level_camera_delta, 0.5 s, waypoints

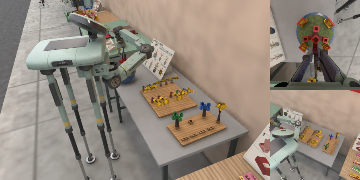R -191 825 1814, 0 100 0, -93 0 -36, 11. Base. Camera 1070, -5 56 83, 100 8 0

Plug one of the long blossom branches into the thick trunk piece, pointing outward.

R500504500500500500519 B500500500
